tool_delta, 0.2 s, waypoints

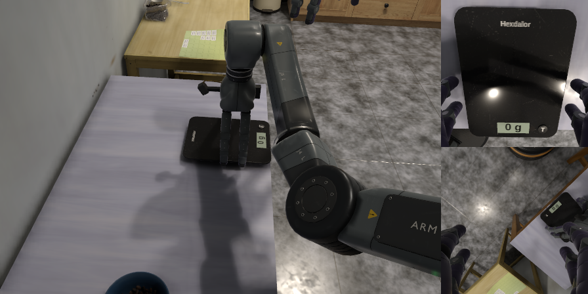R 259 343 894, 0 100 0, -75 0 -66, 151, tips 22 -87 176, 22 87 176, -22 87 176, -22 -87 176. L 55 635 755, 0 100 0, 7 0 100, 151, tips 22 96 170, 22 -96 170, -22 -96 170, -22 95 171. Camera 662, 2 67 75, 100 -3 0

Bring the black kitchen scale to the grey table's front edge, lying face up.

R500501501 L490491430500499502499t500511492i500489493m500489493r500513492
